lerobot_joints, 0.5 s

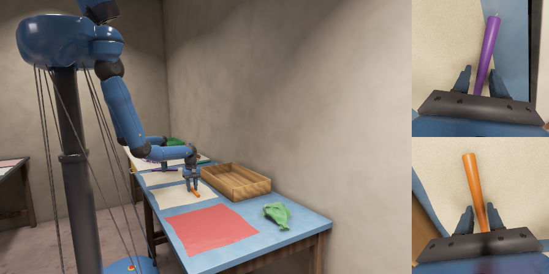R joints -26 11 71 0 -82 -67, 456 -35 18, 0 0 -100, -100 -4 0, 32. L joints 33 3 81 0 -84 -59, 389 418 16, 1 0 -100, 43 90 0, 42. Torso joints 785. Base. Camera 80 -1254 541, 36 92 -17, 93 -37 -4
{"right_j1.pos": -25.5, "right_j2.pos": 11.3, "right_j3.pos": 71.1, "right_j4.pos": 0.1, "right_j5.pos": -82.4, "right_j6.pos": -66.7, "right_grip.pos": 34, "left_j1.pos": 33.3, "left_j2.pos": 3.0, "left_j3.pos": 81.2, "left_j4.pos": 0.1, "left_j5.pos": -83.9, "left_j6.pos": -58.9, "left_grip.pos": 44, "t1.pos": 784.6, "forward.pos": 0.0, "left.pos": 0.0, "turn_left.pos": 0.0}

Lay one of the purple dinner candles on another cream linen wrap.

{"right_j1.pos": -25.5, "right_j2.pos": 11.3, "right_j3.pos": 71.1, "right_j4.pos": 0.1, "right_j5.pos": -82.4, "right_j6.pos": -66.7, "right_grip.pos": 34, "left_j1.pos": 33.5, "left_j2.pos": 3.0, "left_j3.pos": 81.1, "left_j4.pos": 0.1, "left_j5.pos": -83.8, "left_j6.pos": -59.0, "left_grip.pos": 36, "t1.pos": 784.6, "forward.pos": 0.0, "left.pos": 0.0, "turn_left.pos": 0.0}
